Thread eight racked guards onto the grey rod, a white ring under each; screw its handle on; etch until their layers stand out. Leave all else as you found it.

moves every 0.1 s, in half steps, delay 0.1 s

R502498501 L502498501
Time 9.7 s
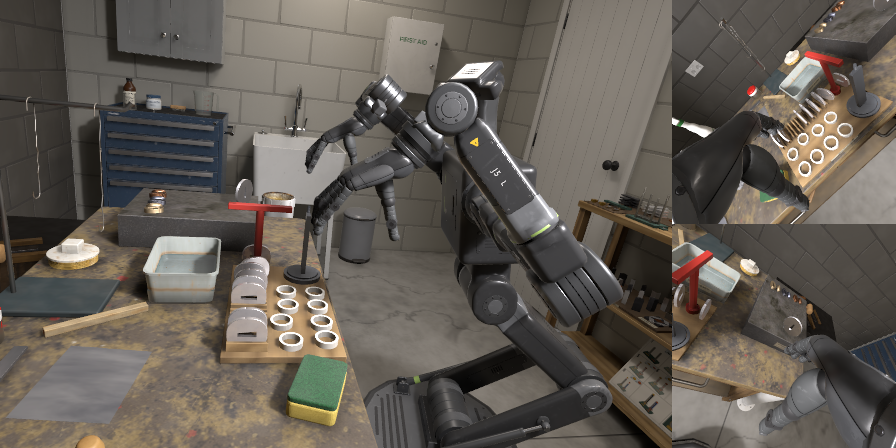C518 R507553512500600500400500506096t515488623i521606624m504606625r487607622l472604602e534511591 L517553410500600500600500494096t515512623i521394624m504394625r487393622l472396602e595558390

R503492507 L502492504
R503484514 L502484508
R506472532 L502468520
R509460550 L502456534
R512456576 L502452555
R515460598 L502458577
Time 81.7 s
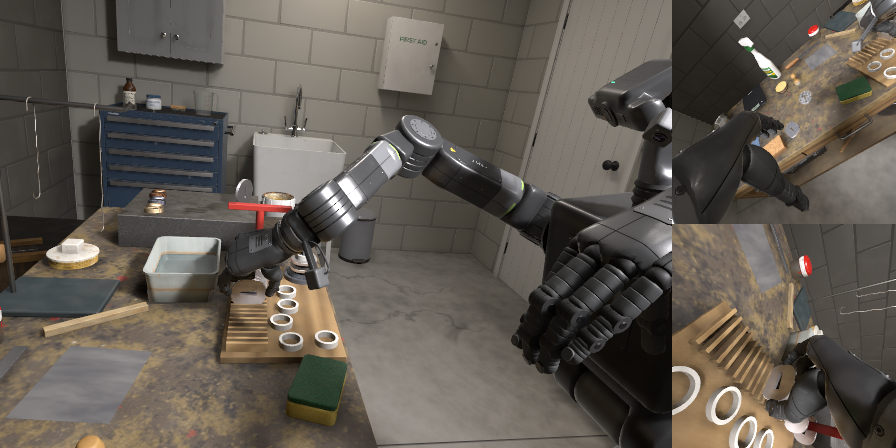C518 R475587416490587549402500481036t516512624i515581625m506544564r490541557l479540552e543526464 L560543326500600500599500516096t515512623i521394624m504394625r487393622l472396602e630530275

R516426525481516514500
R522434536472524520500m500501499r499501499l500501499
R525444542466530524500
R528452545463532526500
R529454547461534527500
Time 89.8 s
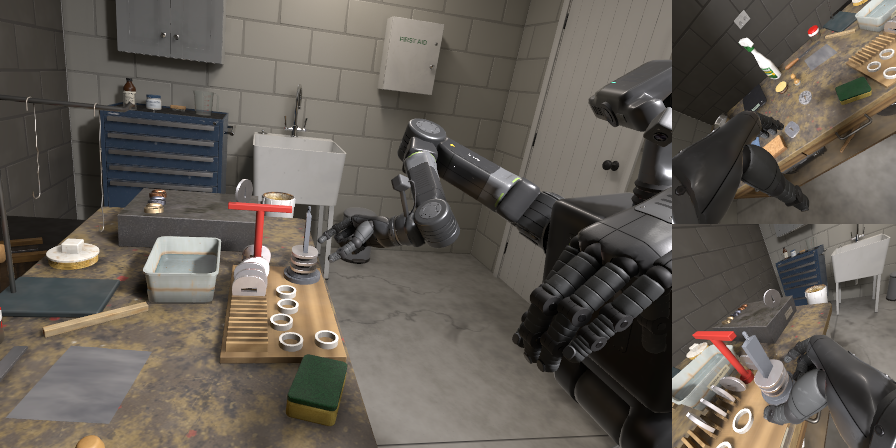C518 R509580453422558478470496595049t515504625i515590626m506544574r490540566l479539559e558529510 L560543326500600500599500516096t515512623i521394624m504394625r487393622l472396602e630530275

R503492420512454479500e499474484
R501502400510458479500e478474456
R499510384510460481500e465472434
R499518371510462481500
R496520370508462482500
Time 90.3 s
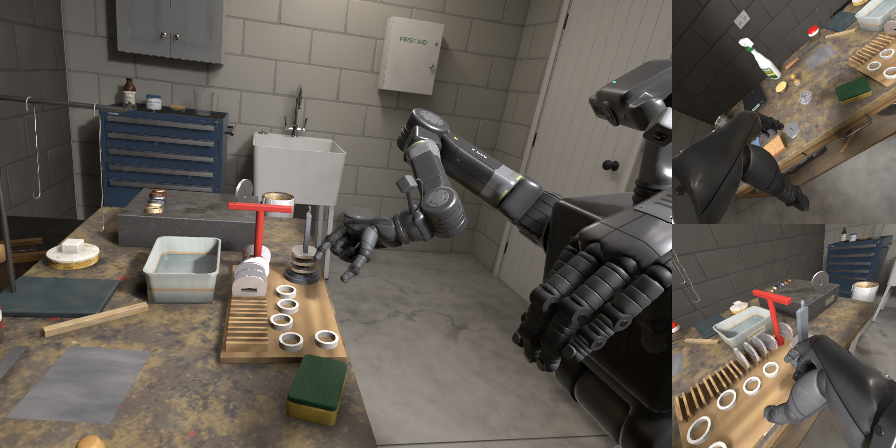C518 R510581429444573460438495578049t515504625i515590626m506544574r490540566l479539559e556523504 L560543326500600500599500516096t515512623i521394624m504394625r487393622l472396602e630530275

R498520376507464484500
R498526388507468486500
R500532414506476489500e474504436
R500536443502484491500e480512455
R500530473501490496500
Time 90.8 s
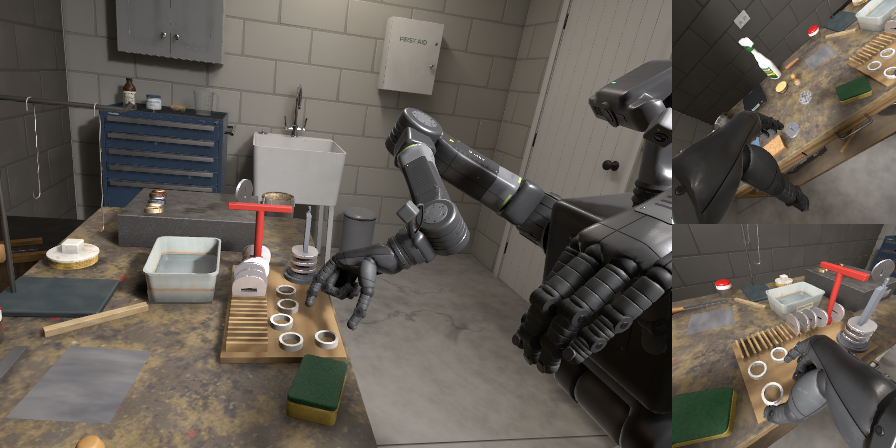C518 R511588402465581453420500560049t515504625i515590626m506544574r490540566l479539559e547523484 L560543326500600500599500516096t515512623i521394624m504394625r487393622l472396602e630530275

R500522492
R500512502
hold
hold
hold
R501504504t500504500i500496500
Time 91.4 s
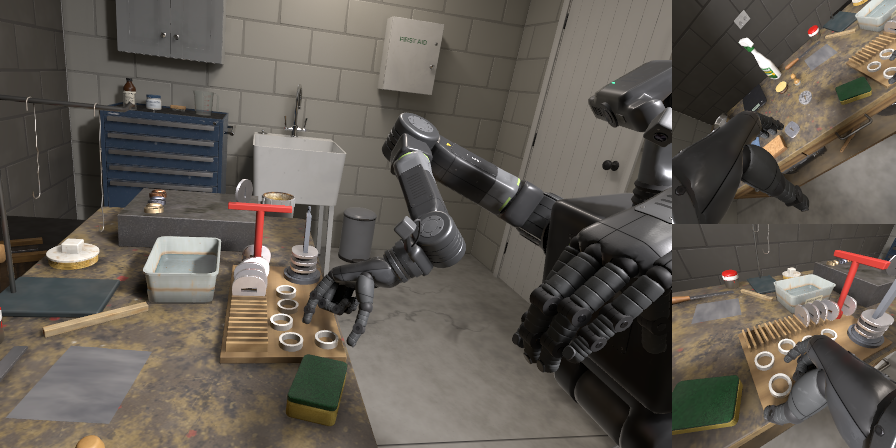C518 R511592400467582453418500557049t515504625i515590626m506544574r490540566l479539559e545525481 L560543326500600500599500516096t515512623i521394624m504394625r487393622l472396602e629530275

R501512504t500510500i500490500
R501518506t500510500i500489500
R501516504t500510500i500489500
R501510504t500509500i500488500
Rt500509500i500489500
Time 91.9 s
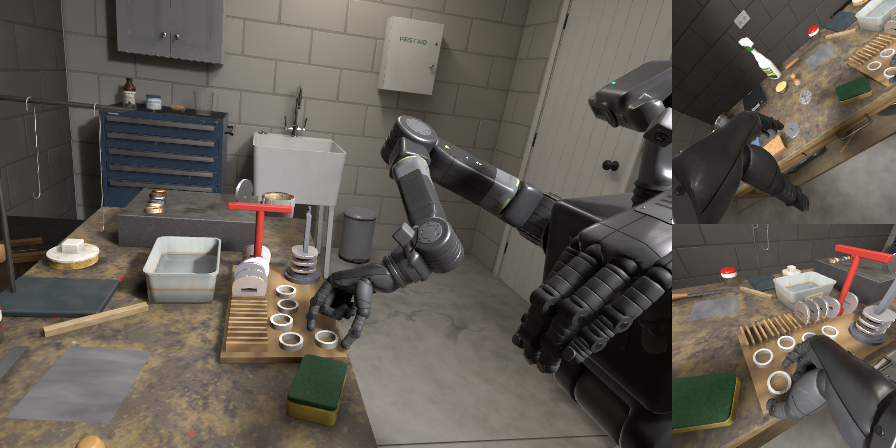C518 R511595400467582453418500557035t515512625i515580626m506544574r490540566l479539559e545527481 L560543326500600500599500516096t515512623i521394624m504394625r487393622l472396602e629530275

R503500503500502500500t500509500i500494500
Rt500501499i501495499
Rt500505498i501491498m500500498r500500498l500501499
R500500502t500508498i501488497m500500497r500500497l501500497
Rt499505499i500494499m500500497
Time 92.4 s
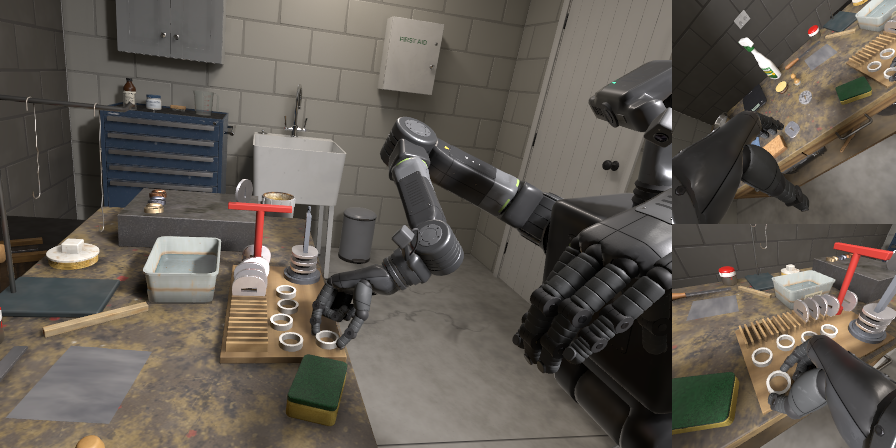C518 R511596401467582453418500558021t516520624i516569625m506544574r490540565l479539559e544528480 L560543326500600500599500516096t515512623i521394624m504394625r487393622l472396602e629530275

Rm500500497r500500497l501500497
Rm500500497r500500497
Rm500500497l500501498
Rt500506499i501494499m500500497r500501498l500501498
R502496502t500508499i501493498m500500497r500501498
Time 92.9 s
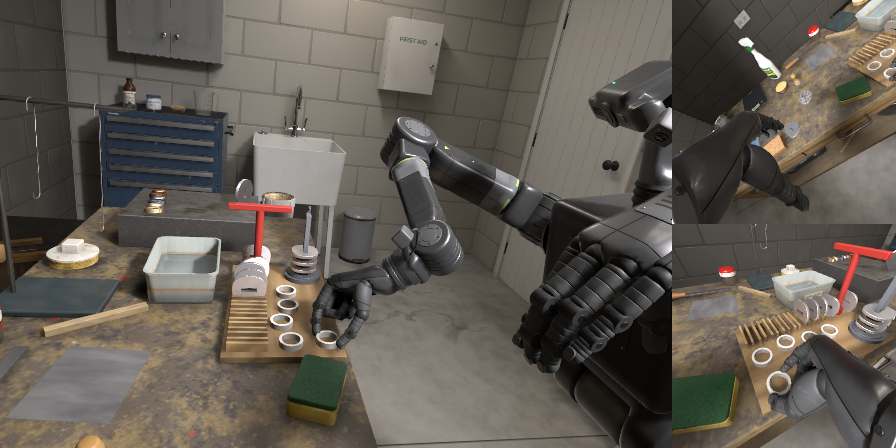C518 R511596400467582453418500558021t516520624i515568625m506544568r490540561l479540555e544528480 L560543326500600500599500516096t515512623i521394624m504394625r487393622l472396602e629530275

R502486502t500509499i501492498m500500497r500501497l500501498
R501470504t500507499m500500497
R499448513t500504500i500496500m500501498r500501498
R498428527m500501500r500501500
R495416550m500500502l500500501e540458561
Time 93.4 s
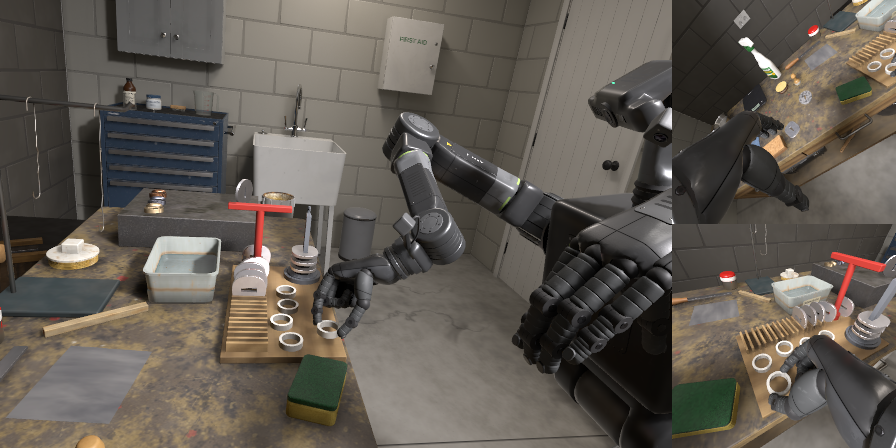C518 R510589402467582453418500558021t515520624i515568625m506544564r490542558l479541552e546525482 L560543326500600500599500516096t515512623i521394624m504394625r487393622l472396602e629530275

R489412572r500500501
R485414591
R485418599
R486420605
R484420606e573502593
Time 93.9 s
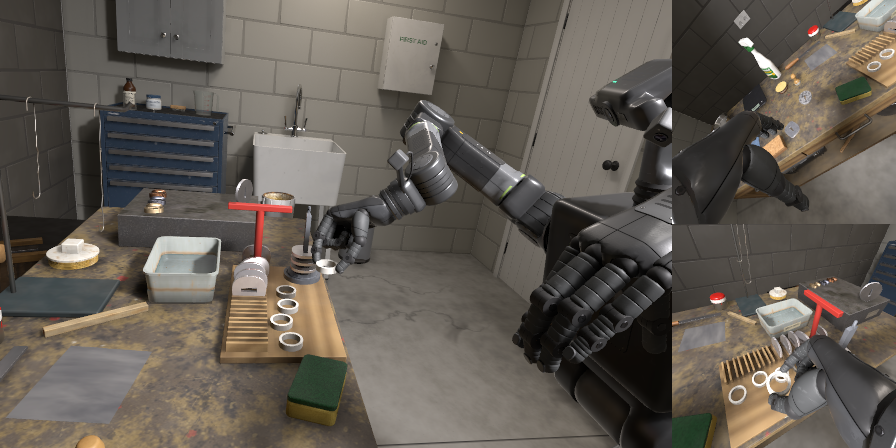C518 R507570420467582453418500558021t515520625i515568626m506544566r490542559l478541553e557519502 L560543326500600500599500516096t515512623i521394624m504394625r487393622l472396602e630530275

R482426606
R480434607
R477450609
R474468606
R473488592e543534546
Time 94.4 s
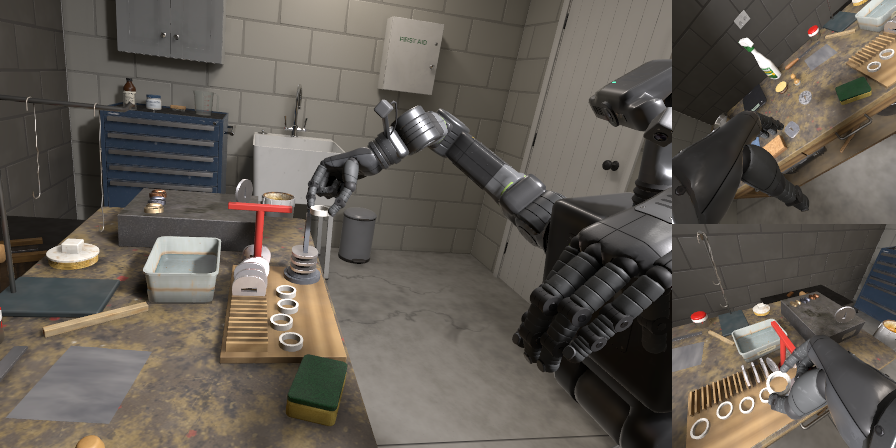C518 R501554446467582453418501558021t515520625i515568626m506544566r490542559l478541553e573523522 L560543326500600500599500516096t515512623i521394624m504394625r487393622l472396602e630530275

R479500572
R485506544
R493508522
hold
hold
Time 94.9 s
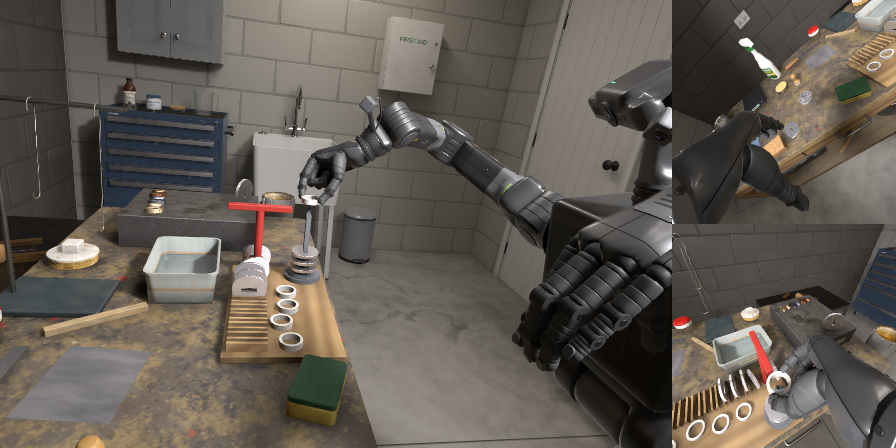C518 R497555459467582453418500558021t515520625i515568626m506544566r490542559l478541553e579529530 L560543326500600500599500516096t515512623i521394624m504394625r487393622l472396602e630530275

hold
hold
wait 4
R502506498
R499514496
R499522496
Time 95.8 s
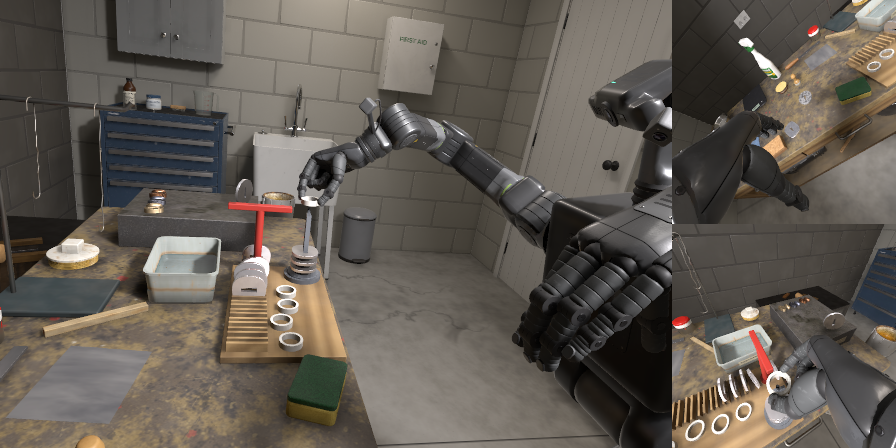C518 R497556458467582453418500558021t515520625i515568626m506544566r490542559l478541553e579529530 L560543326500600500599500516096t515512623i521394624m504394625r487393622l472396602e630530275

R500524498
R500526500
R502528500
R502538500
R502552500
